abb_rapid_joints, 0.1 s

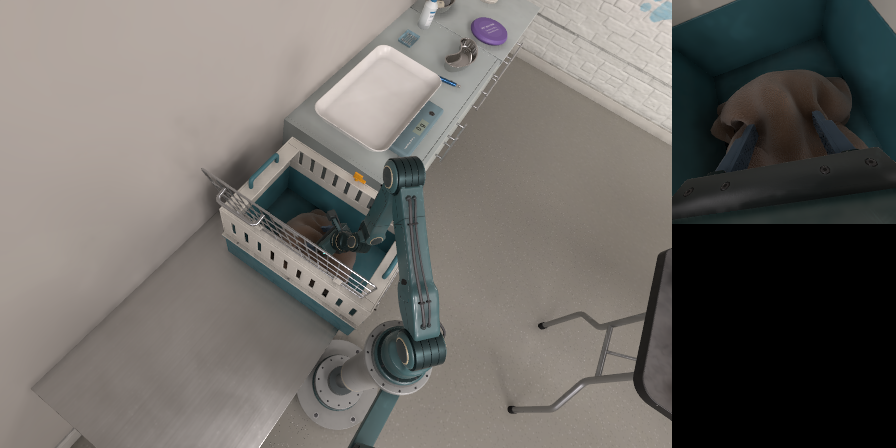R joints 42 56 132 -27 -37 -46, 380 -204 140, 61 -8 -79, -12 -99 0, 75. Camera 193 289 1219, 13 -47 -87, -81 -56 17
MoveAbsJ [42.3,56.2,131.7,-26.5,-37.3,-46.2], vmax, fine, tool0;
g_MoveTo 74.6;

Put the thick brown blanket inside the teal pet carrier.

MoveAbsJ [42.6,48.8,134.5,-26.3,-33.6,-44.5], vmax, fine, tool0;
